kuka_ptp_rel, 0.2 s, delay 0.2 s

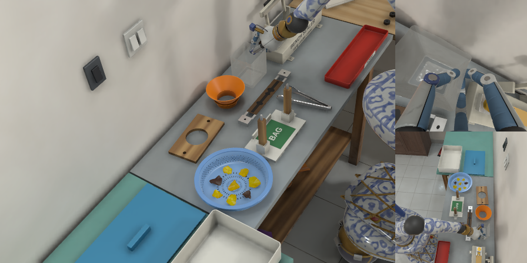R joints -10 37 17 110 48 -18 43, 635 216 99, 69 17 -70, 24 -97 0, 5, tips 0 -11 147, 8 5 147, -9 5 147. Torso joints 491. Base. Camera -562 1265 1330, 59 -37 -72, -62 -77 -12

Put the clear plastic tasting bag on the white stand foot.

PTP_REL {A1 -2.17, A2 -2.77, A3 -2.68, A4 0.11, A5 3.89, A6 2.59, A7 -2.51}
GRIP(0.0)
SET_thumb({thumb_x 0.0, thumb_y 2.6, thumb_z -2.6})
SET_index({index_x -6.0, index_y -4.6, index_z -3.6})
SET_middle({middle_x 4.4, middle_y -3.3, middle_z -2.8})
